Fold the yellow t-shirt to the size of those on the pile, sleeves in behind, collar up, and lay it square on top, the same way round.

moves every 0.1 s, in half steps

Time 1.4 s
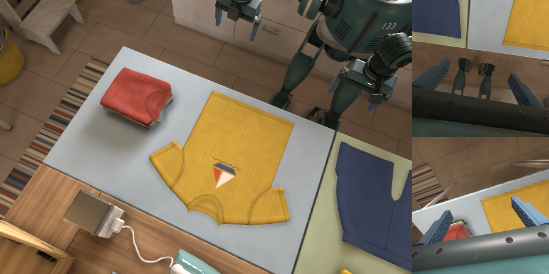C568 R526682413500600500587500450110e546655480 L610686355499600500413499549110e679647379

hold
R500496500 L500496500
R500482500e500482500 L500482500e500482500
R500466500e500464500 L500466500e500464500
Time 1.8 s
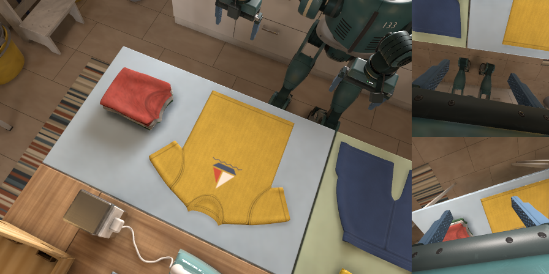C568 R526679413500600500587500450110e546653480 L610683355499600500413499549110e679645379

R500452500e500454500 L500452500e500454500
R500446500e503452496 L500446500e498456502
R500448500e503454496 L500448500e498456502
R500454500e500458500 L500454500e500458502
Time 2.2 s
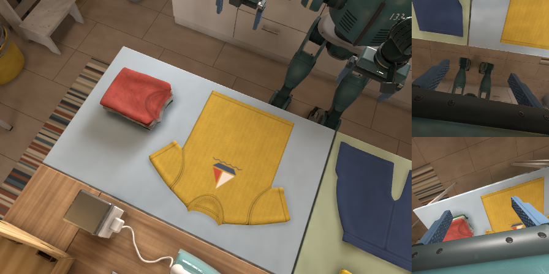C568 R526668413500600500587500450110e546643479 L610673355499600500413499549110e679636380

R500460500e500460502 L500460500e500458500
R500460500e500458502 L500460500e500458500
R500462500e500458502 L500462500e502458498
R500472500e497464505 L500472500e505460497
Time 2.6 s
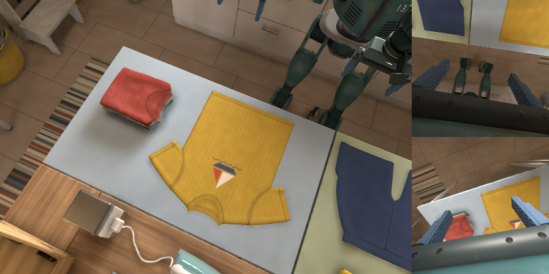C568 R526660413500600500587500450110e546634479 L610664355499600500413499549110e679627380

hold
hold
hold
hold
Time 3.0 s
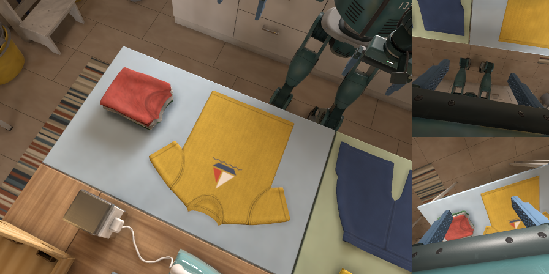C568 R526660413500600500587500450110e546632480 L610664355499600500413499549110e680624379

hold
hold
B503497499
B509492496
B515487494
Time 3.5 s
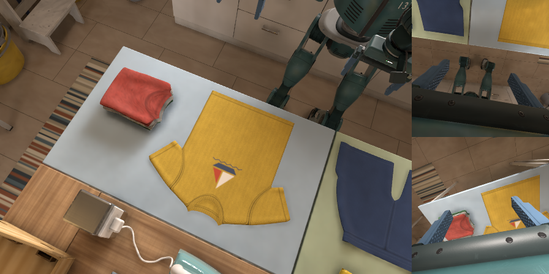C568 R525659413500600500586500450110e544632480 L608663355499600500413499550110e677624379

B520482492
B525478490
B530474487
L498500500 B534470485
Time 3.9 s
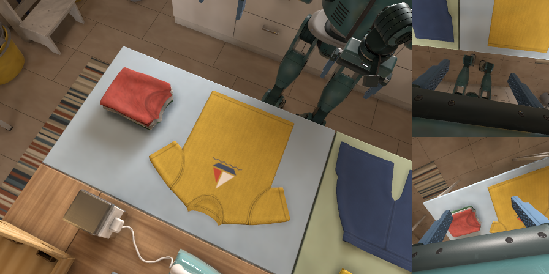C568 R510659413500600500585500447110e532632479 L592664352499600500415499552110e662624374

B537466484
B539464483
B541463483
B543462482
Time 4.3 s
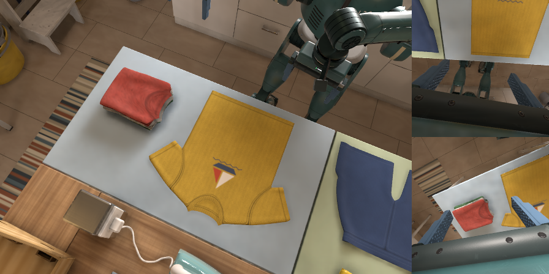C568 R487660414500600500582500443110e512632479 L565664349499600500417499556110e636624367

B543461482
B542461482
B541462482
B540465483
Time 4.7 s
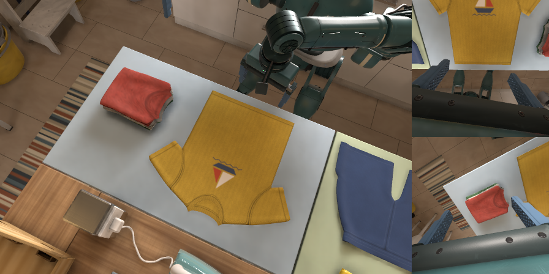C568 R461660416500600500579500439110e490632479 L536664347499600500420499561110e608624361

B537467485
B533470486
B529474487
B525478489
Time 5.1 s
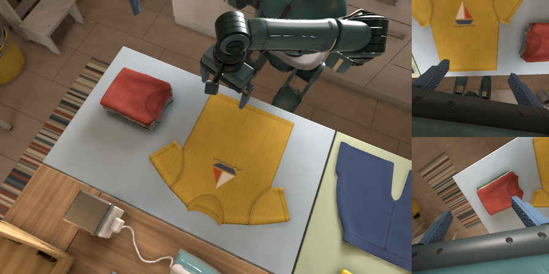C568 R440660418500600500576499435110e472632480 L513664346500600500423500564110e585624358

B520483492
B514488494
B508493497
hold
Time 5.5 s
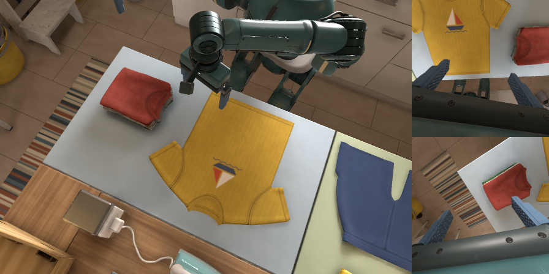C568 R431660419500600500575499434110e464632481 L502664346500600500424500565110e575624356

hold
R518506493501508496496e494508501 L507506487498498502496
R536516485500516492492e489514502 L509514475496494501491
R547522479500520492500 L511522466495494503500
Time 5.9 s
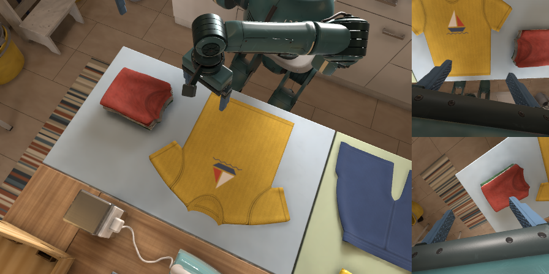C568 R435661418503600500571498430102e463634481 L504665343499600498423500564101e577624355

R554522476500522492496 L514524460495494503496
R560524475500522490500 L520524453495494503500
R565528472500520490496 L520528451496494501495
R571532470500520490500 L519530447496494501500e523516468
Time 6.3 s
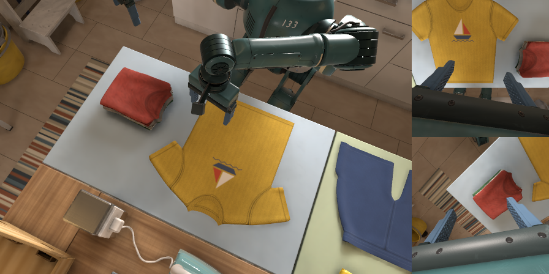C568 R447666412509600499559494420094e463634482 L507670334497600495420501560092e581625350

R576532468498520489496 L519532445495494503496e524520464
R580532465498520489500e493508493 L522534441495494503500
R582534466500520492496e488512487 L522534439495494503495
R583538464500520490500e493506484 L522536441495494503500e523522468
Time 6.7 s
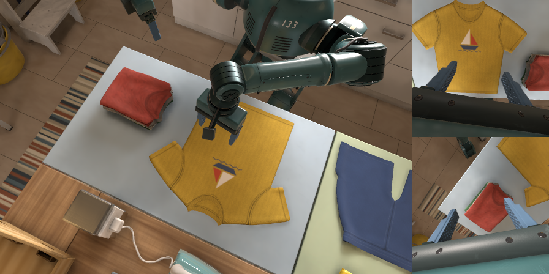C568 R464674405515599497546490412086e462635480 L511678322495600492418501557083e586629344

R585538464498520489496e502496482 L522536441495494503496e524528464
R587536462498522489500e506490479 L522538441495494503500
R587538464500522490496e507486473 L520538443495494503495
R585540464500520490500e508486469 L519540447496494501500e516530471
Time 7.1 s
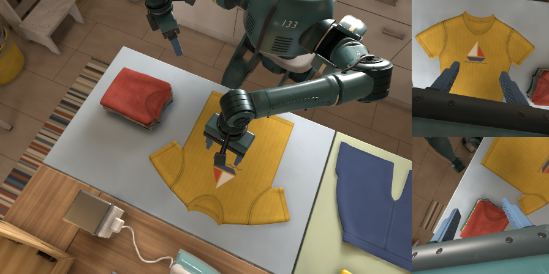C568 R482681397521597493531487406078e463633475 L516686309494599488415501553074e591634337

R585540464498520491496e509486467 L516538450495494503496e517534469
R582538466498520491500e511486466 L515538454495492503500
R580538469500520490496e514486462 L515538458495494503497
R575538470500520490500e516486460 L513540464496496501500
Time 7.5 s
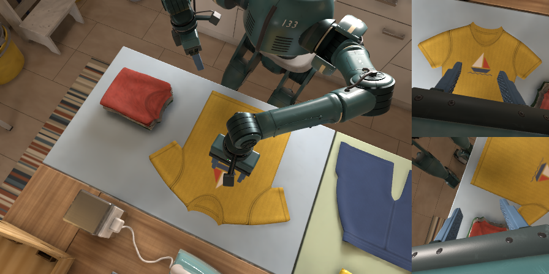C568 R500690390526596490516485402070e465630467 L519694300493599485413501549067e594640332

R573538470498520489497e516488460 L511544466496496501497
R571538471498518491500 L509546465e510532480
R571540473500516492497 L511550466498498502497e511540476
R573542474502514490500 L511552466497498504500
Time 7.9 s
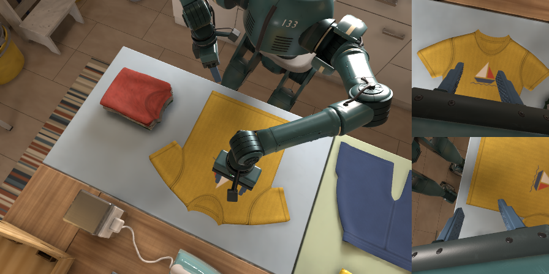C568 R515698384531594486502484401064e469627458 L521704292492598483412501547061e595646328

R575546474500514490497 L509554467497498504497
R575548474500514492500 L508554469498498502500
R577548475500514492497 L510556469498498502497
R577548475500516490500e546492436 L510556471498498502500
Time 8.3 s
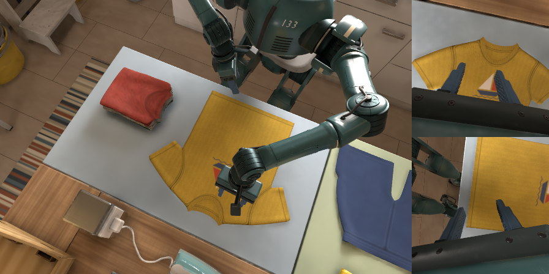C568 R531708378535592483490486402058e475626445 L523715285491598481411501546055e597652325

R576550477500516490500 L507554473498498502497
R574550478502514492500 L507550475498498502500
R572548478502514492495 L507548477497498504497
R570546477500514492500 L506542479495498503500
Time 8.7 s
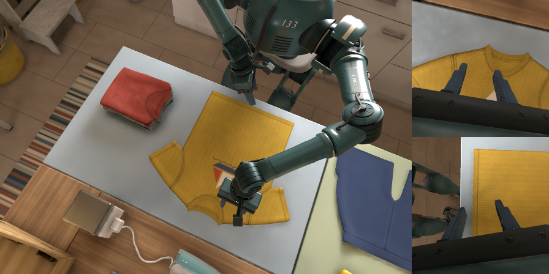C568 R547718374539590480479488403053e486626431 L525726280490597479410500544049e597658323

R566546479500514492497 L506536483496496501497
R561542482500514492500 L503530486498496502500
R557538483500516490497 L502524488
R550534486500516490500
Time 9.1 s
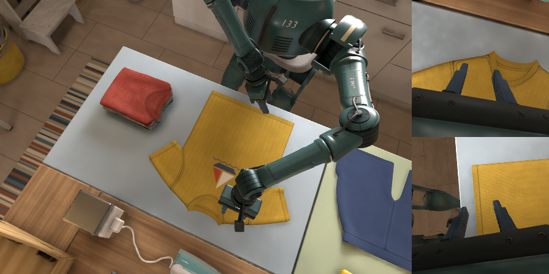C568 R560727369542588476468490406047e498628420 L526733277489597477409500542046e596661322

R544530486502514492497 L500504498
R537524489502514492500
R528520491500514492500
R515512495
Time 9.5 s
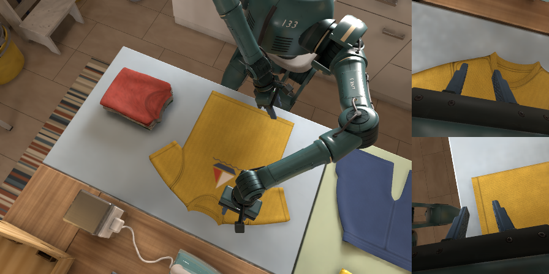C568 R568733367545585472457493410044e507630415 L526734276489597477409500542046e596662322

R504504499500502498500
R500498500
hold
hold
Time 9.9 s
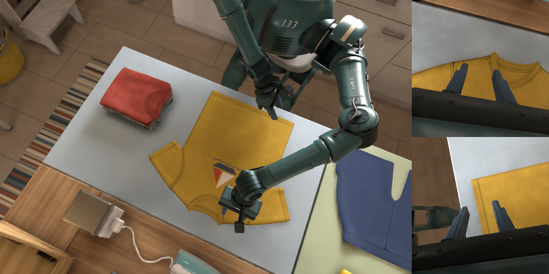C568 R569733367545585472456494410044e507630414 L526734276489597477409500542046e596662322

R500500500
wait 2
Re490506498
Re482510496
Re480512496
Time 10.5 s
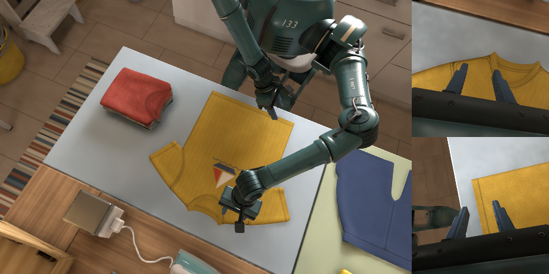C568 R569733367545585472456494410044e505631414 L526734276489597477409500542046e596662322

Re480512496
Re478514496
Re475518495
Re469522494
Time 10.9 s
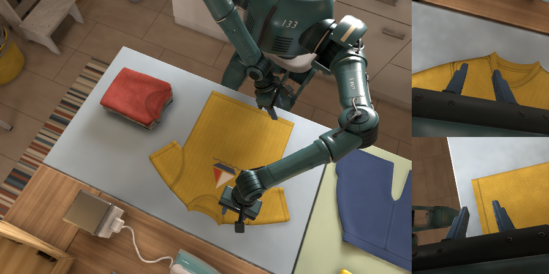C568 R569733367545585472456494410044e501634413 L526734276489597477409500542046e596662322

R502500500e463528492
Re457538491
Re451548490
R500498500e445558491
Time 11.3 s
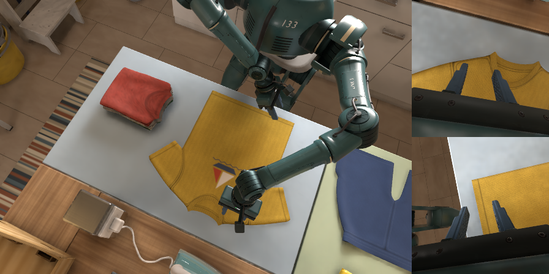C568 R569734367545585472456494410044e492642411 L526734276489597477409500542046e596662322

Re445568491
Re449576492
Re458574494
R500506498498500500500 L500506498
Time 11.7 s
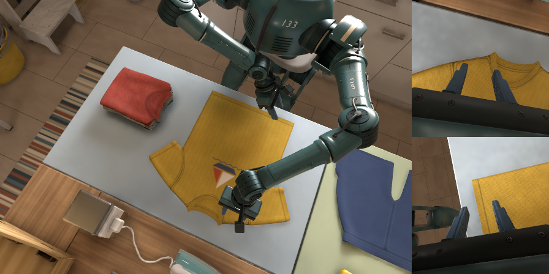C568 R569733367545585472456494410044e481657410 L526734276489597477409500542046e596662322

R500512498 L500514498
R500520500 L502520498
R498522498 L502524498e503520495
R498524498 L500528498e505524495
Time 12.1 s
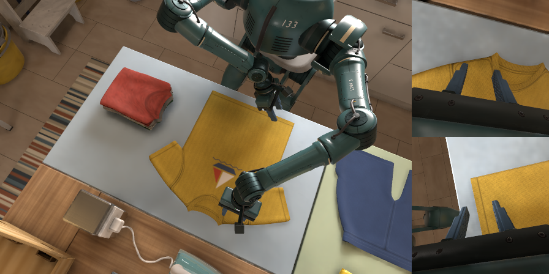C568 R569737366545585471456493410044e481660409 L526737276489597477409500542046e596664321

R498524498 L500528498e503526495
R498524498 L500526498e500516498
R498522498498502502500 L500522498e498514498
R498518500 L500518498e498508500
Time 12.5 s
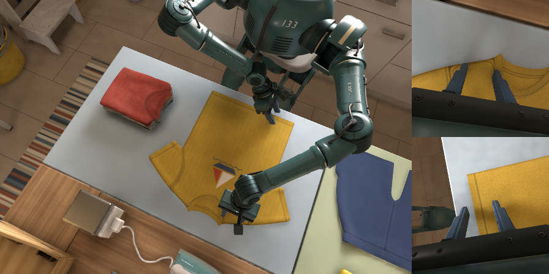C568 R568742366544585471456492411044e482663407 L526743276489597477409500542046e596669320

R500512500 L500514498
hold
L502512498500500500500
R500508500
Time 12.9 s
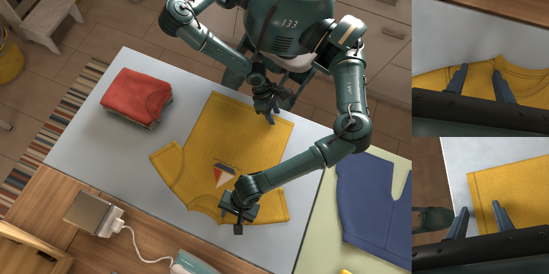C568 R568743366545584470455492411044e482663407 L526743275489597477409500542046e596669320

hold
hold
R498506498500500500496 L502510498500500500495
R497506495500500502491 L502506498500500500490
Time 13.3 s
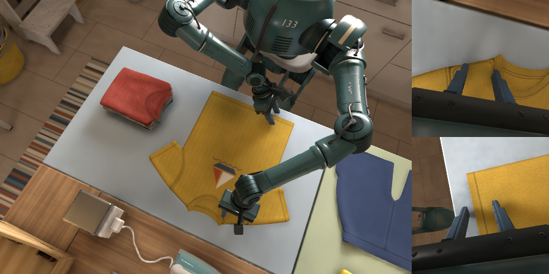C568 R568743366545584470456492411039e481664407 L526743275489596476409500542039e596669320

R497506493
R495506487498500502494 L500506500500500498495
R495506487
R495504487498502502495 L500506500502500500495
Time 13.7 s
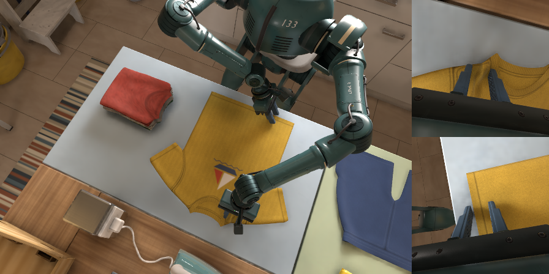C568 R568743365545584470456492410026e481664408 L526743275489596476409500542027e596669320

R495504487 L500506500502500500500
R496504489497502504495 L502506498500500500495
R496504489
R498504491498500502494 L502506500500500498495
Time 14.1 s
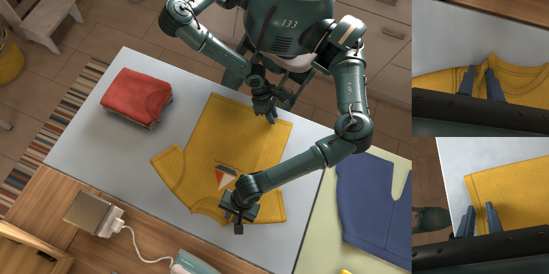C568 R567743364544584469455490411016e482664407 L526743275489596476409500542017e597669320

R496504489
R498504491498500500492 L500506500500500500492
R496504489498502502492 L500506498500500500492
R497504493 L502506498502500500495
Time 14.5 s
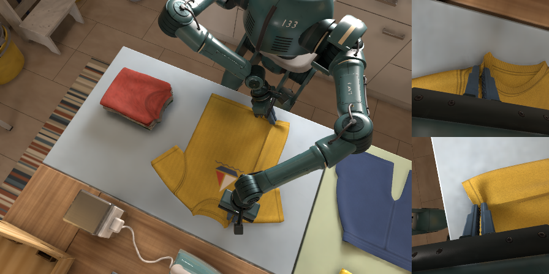C568 R567743362543584467455489411005e482664407 L526743275489596476409500542004e596669320

R499506496500500502495
R498506498500500500500
L500506500500500498500
hold
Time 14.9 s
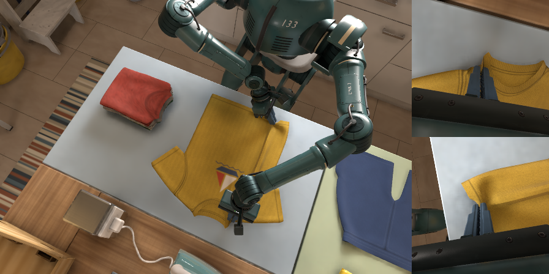C568 R566743362543584467455488411002e482664407 L526743275489597477409500542004e596669320

hold
hold
R500494500 L502496500500500500500
R500484500 L502484500
R502470500 L500470498498500502500
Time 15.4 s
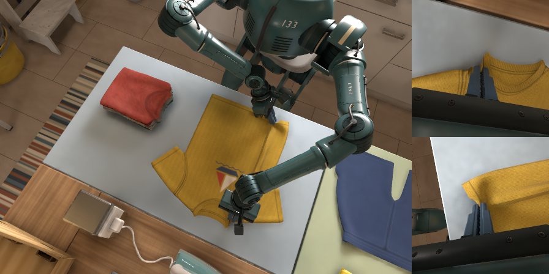C568 R566742361543584467455488412002e481663408 L527742275489597477409500542004e597668320

R502462502 L500460500
R500458502498500498500 L500458500498500500500
R500458500 L500458498498500500500
R500460498 L498460498
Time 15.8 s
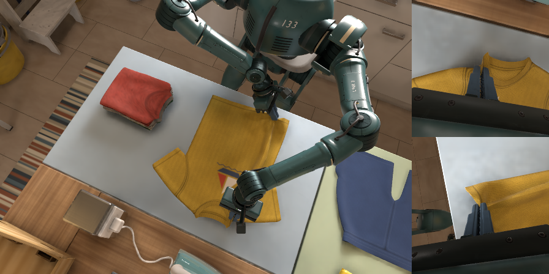C568 R566733362544583466455488412002e480659410 L526733275488596475409500542004e598664321

R502464500 L500462500498500502500
R500470500 L500468500
R500476500 L500476500
R500488500 L500486498
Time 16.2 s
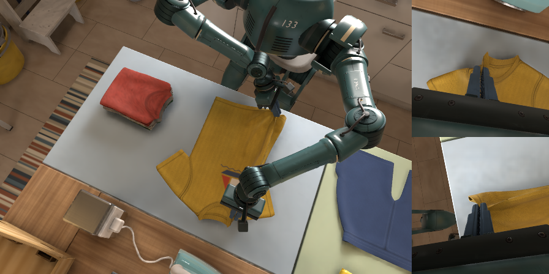C568 R566726362544583467455488412002e479656412 L526726275488596474409500542004e600661321

R502496500500500498500
hold
R500500500
hold
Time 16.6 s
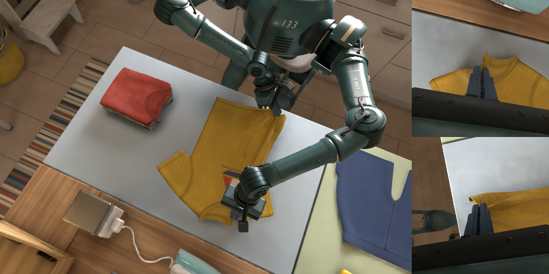C568 R567726362544583467455489412002e479656412 L527726275488596474409500542004e600661321

hold
hold
hold
L498502500
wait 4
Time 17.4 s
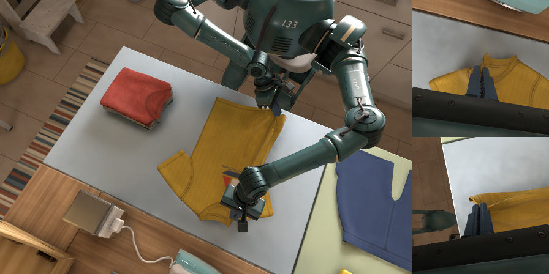C568 R567726362544583467455489412002e479656412 L526726275488596474409500542004e599661321

R502482500500498498500 L502482500496500501500
R504462501501498496500 L502462498493500503500
R506446501501498494500 L504446499493500503500
R507438504502500492500 L504440499495500503500
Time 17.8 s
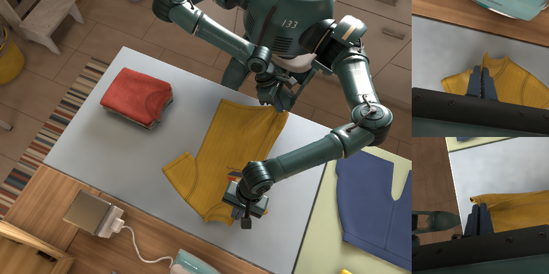C568 R568717362548582468455491411002e478655413 L527718275486594470409500542004e602658322

R508430502502500492500 L505432497495500503500e514466511
R508424502501498494500 L505426497493500503500
R508422502499498494500 L505424497493500503500
R508424502500498492500 L505428495494500501500
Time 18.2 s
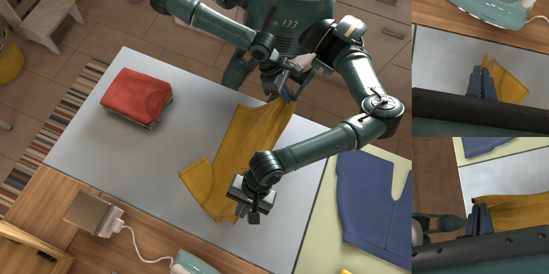C568 R569702362552579468456493411002e476652416 L528703274484593466409500542004e604652324

R508430502502498492500e500482510 L505432495493500503500
R508434500501498494500 L505434497493500503500
R508438500501500494500 L507440497495500503500
R506442499501500494500 L505444497496500501500
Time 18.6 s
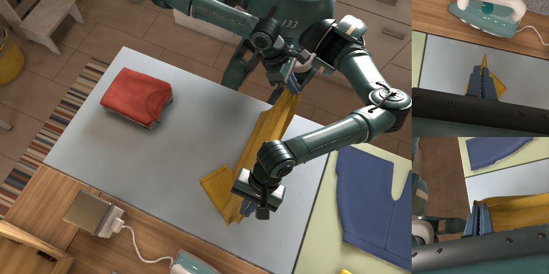C568 R571688362556577469456496410002e476648418 L529689273482591463409500542004e606647326

R505442497 L505444495496498501500
R507442495499498496500 L505442495495500503500
R511442498499498494500 L507442497495500503500
R509442498 L507444495496500501500
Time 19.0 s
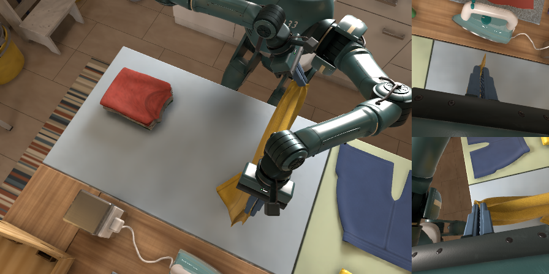C568 R572675362558575469457497410002e478646418 L531677273481590460409500542004e606644328

R509442496501500496500 L507446495496500501500
R509446496501498496500 L507446495495500503500
R509448498499498494500 L507450495495500503500
R507450497 L507452497496500501500
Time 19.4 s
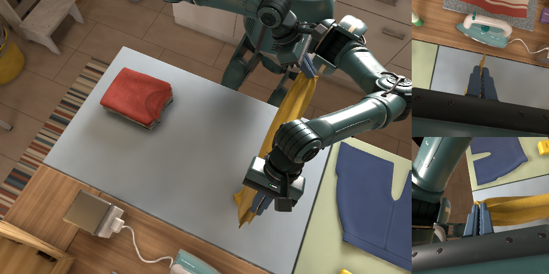C568 R574664361561573469457498410002e480643418 L532666272479588457409499542004e606640330

R507452497501500496500 L507454497496500501500e495480513
R507456497501500496500 L505456497494500501500
R507462497499500494500 L505462495493498503500
R505466497 L505468497
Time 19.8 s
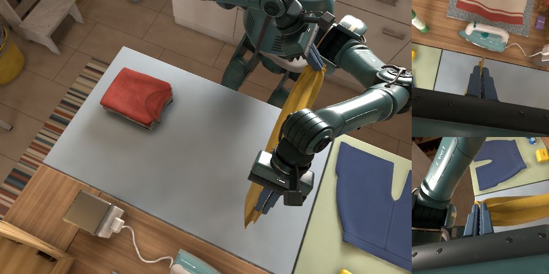C568 R575655360563571469457499410002e483641418 L533657271479586454409500542004e605637332

R505472497501498496500 L505472497495500503500
R504478499501498496500 L502478498
R502488500 L502488498496500501500
R500496500500500498500
